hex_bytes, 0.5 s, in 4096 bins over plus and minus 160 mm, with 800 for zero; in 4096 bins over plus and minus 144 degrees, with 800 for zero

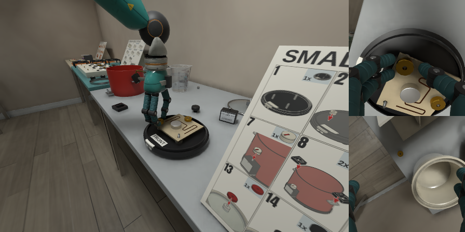R 499 -29 -41, 0 100 0, -16 0 99, 126, tips 0 -75 146, 12 74 147, -12 74 147. L -47 211 372, 0 100 -1, 45 1 89, 31, tips 0 24 146, 12 -23 147, -12 -24 147. Base. Head 36 29. Camera 271, 0 48 88, 100 0 0

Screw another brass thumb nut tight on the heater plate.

80080080080080080000080080080080080080080080080081B7DE80B8017FC47DC17800800800800800800800800800800800800800800
